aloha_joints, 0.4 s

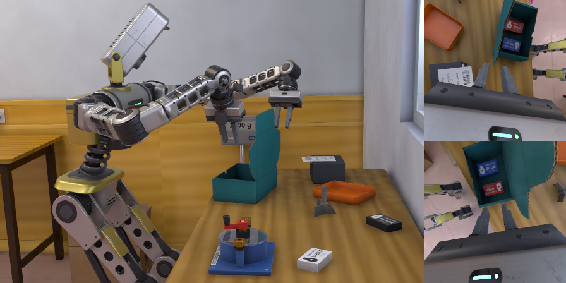R joints 86 42 -63 88 99 -96 -34, 497 -158 209, 6 37 -93, 99 -13 2, 28. L joints 89 17 -53 36 90 -103 -73, 598 138 203, -6 -52 -85, -99 11 1, 28. Torso joints 317. Base. Camera 967 -1810 543, -30 93 -20, 95 30 -4
[1.545, 0.292, -0.922, 0.635, 1.575, -1.803, -1.276, 0.26, 1.507, 0.727, -1.100, 1.540, 1.722, -1.677, -0.600, 0.26, 0.317, 0.000, 0.000, 0.000]

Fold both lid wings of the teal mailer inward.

[1.545, 0.294, -0.922, 0.641, 1.576, -1.803, -1.272, 0.26, 1.665, 0.508, -1.185, 1.027, 1.599, -1.859, -0.885, 0.26, 0.317, 0.000, 0.000, 0.000]
